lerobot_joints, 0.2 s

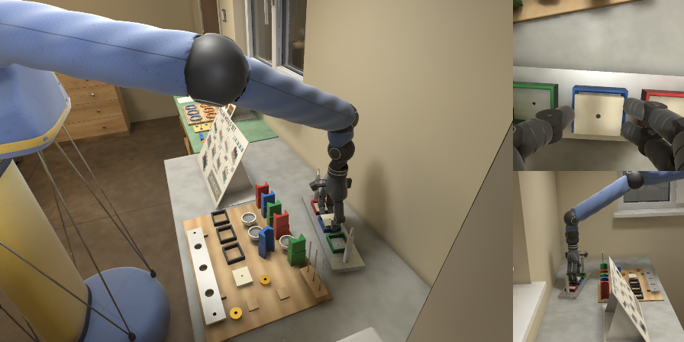R joints 80 32 -113 55 -63 9 41, 927 -403 799, -2 0 -100, 23 97 0, 54, tips 0 -39 177, 15 37 178, -15 37 178. Torso joints 847. Base. Camera 462 -1011 1471, 27 79 -54, 94 -34 -4
{"j1.pos": 80.3, "j2.pos": 31.7, "j3.pos": -112.9, "j4.pos": 55.1, "j5.pos": -62.7, "j6.pos": 8.6, "j7.pos": 40.5, "grip.pos": 35, "thumb_x.pos": 0.0, "thumb_y.pos": -39.1, "thumb_z.pos": 176.8, "index_x.pos": 15.2, "index_y.pos": 37.3, "index_z.pos": 178.5, "middle_x.pos": -15.2, "middle_y.pos": 37.4, "middle_z.pos": 178.3, "t1.pos": 846.9, "forward.pos": 0.0, "left.pos": 0.0, "turn_left.pos": 0.0}

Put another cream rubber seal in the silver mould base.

{"j1.pos": 80.3, "j2.pos": 31.7, "j3.pos": -112.9, "j4.pos": 55.1, "j5.pos": -62.7, "j6.pos": 8.6, "j7.pos": 40.5, "grip.pos": 39, "thumb_x.pos": 0.0, "thumb_y.pos": -42.1, "thumb_z.pos": 176.8, "index_x.pos": 15.2, "index_y.pos": 41.3, "index_z.pos": 178.5, "middle_x.pos": -15.2, "middle_y.pos": 41.4, "middle_z.pos": 178.3, "t1.pos": 846.9, "forward.pos": 0.0, "left.pos": 0.0, "turn_left.pos": 0.0}
